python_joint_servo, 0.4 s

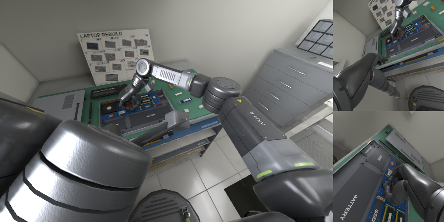R joints 93 8 -86 57 115 -68 -55, 553 72 33, 0 0 -100, -16 99 0, 6, tips 18 31 107, 18 61 107, 7 44 67, -10 41 60, -22 40 54. L joints 143 15 -89 141 109 -96 146, 259 63 171, 0 0 -100, -90 -43 0, 96, tips 15 12 123, 21 -106 124, 4 -106 125, -13 -107 122, -28 -104 102. Torso joints 213. Base. Head -11 41. Camera 135 -15 457, 65 -15 -75, -20 -98 3
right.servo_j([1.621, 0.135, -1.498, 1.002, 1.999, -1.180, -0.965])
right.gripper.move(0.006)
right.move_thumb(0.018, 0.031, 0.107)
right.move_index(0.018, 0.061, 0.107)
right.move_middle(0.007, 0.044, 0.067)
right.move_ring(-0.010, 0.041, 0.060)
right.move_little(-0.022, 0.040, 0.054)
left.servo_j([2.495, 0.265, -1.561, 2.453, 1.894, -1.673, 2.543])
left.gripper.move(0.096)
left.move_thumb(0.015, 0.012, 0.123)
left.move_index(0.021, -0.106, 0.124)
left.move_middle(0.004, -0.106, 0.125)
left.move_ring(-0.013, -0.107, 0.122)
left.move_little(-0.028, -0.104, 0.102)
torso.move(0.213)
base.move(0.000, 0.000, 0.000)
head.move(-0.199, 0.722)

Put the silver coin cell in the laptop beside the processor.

right.servo_j([1.608, 0.130, -1.498, 0.996, 1.993, -1.175, -0.977])
right.gripper.move(0.002)
right.move_thumb(0.018, 0.034, 0.105)
right.move_index(0.019, 0.058, 0.107)
right.move_ring(-0.010, 0.042, 0.059)
right.move_little(-0.021, 0.041, 0.053)
